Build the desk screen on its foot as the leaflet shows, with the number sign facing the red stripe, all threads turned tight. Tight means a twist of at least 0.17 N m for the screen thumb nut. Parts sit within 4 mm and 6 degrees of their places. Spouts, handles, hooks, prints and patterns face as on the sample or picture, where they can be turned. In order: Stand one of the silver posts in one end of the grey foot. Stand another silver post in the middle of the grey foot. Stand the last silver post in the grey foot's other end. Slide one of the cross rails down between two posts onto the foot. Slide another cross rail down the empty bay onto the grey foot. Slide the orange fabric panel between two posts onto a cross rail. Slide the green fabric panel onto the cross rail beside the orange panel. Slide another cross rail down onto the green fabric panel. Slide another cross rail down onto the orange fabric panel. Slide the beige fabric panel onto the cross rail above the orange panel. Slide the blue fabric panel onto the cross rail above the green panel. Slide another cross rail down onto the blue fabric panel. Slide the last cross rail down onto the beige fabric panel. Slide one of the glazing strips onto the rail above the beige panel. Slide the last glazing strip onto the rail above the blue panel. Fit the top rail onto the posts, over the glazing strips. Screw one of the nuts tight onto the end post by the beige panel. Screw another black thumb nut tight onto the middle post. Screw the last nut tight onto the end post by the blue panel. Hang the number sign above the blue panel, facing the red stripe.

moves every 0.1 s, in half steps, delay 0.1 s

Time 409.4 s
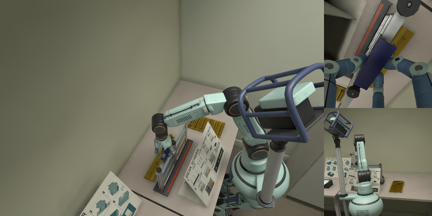C546 R488749404503600498411503545024t500473647i514509644m486509644e569661410

R500508500
hold
hold
hold
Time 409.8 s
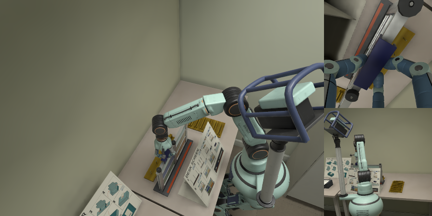C546 R488750404503600498411503545024t500473647i514509644m486509644e569661410

R500510500
R500522500498500499500
R500526500498500496500
R500524500
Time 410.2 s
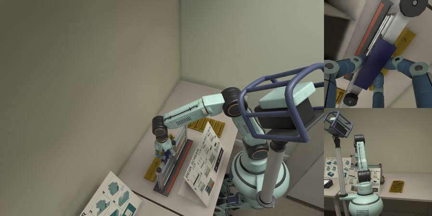C546 R488754404504600497411505545024t500473647i514509644m486509644e567662410

R500514500
R500504500
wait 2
Rt500511496i499495499m501495499
Rt500501500i499500500m501500500
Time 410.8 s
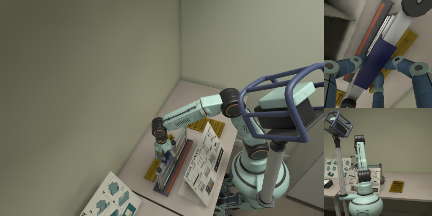C546 R488755404504600497411505545024t500473647i514509644m486509644e566663410

Rt500498500i502501500m498501500
Rt500496500i504501500m496501500
Rt500490499i514506501m487506501
Rt500487499i521510502m480509502
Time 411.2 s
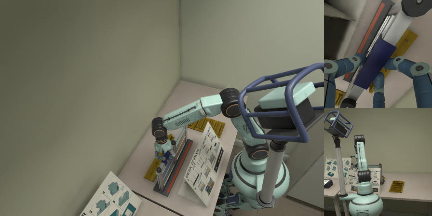C546 R488755404504600497411505545028t500470647i514510644m485511644e566663410

Rt500493500i516508502m484508502
Rt500499500i508504501m492504501
Rm498501501
hold
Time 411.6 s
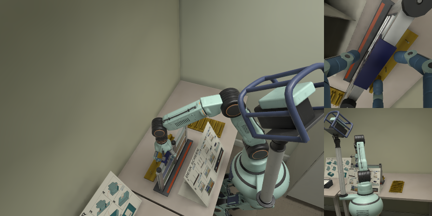C546 R488755404504600497411505545060t500461646i532519646m467519647e566663410

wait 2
R500490500
R500474500
R507452500
R517430500
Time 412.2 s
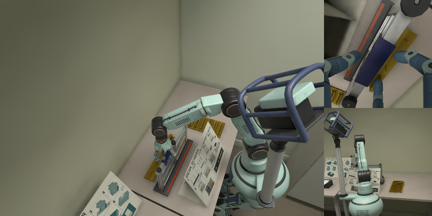C546 R489752404504600497411505545059t500462646i532519646m468519647e568662410

R533420502500500503500
R549422503502502504500
R552436503504502505500
R540456502504500505500
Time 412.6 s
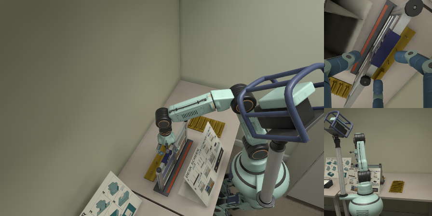C546 R495737405502600498411503545059t500462646i532519646m468519647e578657411

R524474500502500504500
hold
hold
R498500499
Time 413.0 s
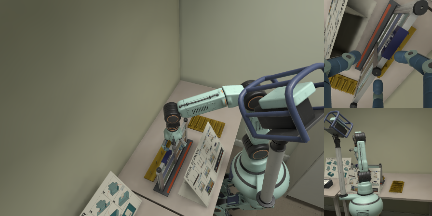C546 R501730405499600499411499546059t500462646i532519646m468519647e587654411

hold
hold
hold
hold
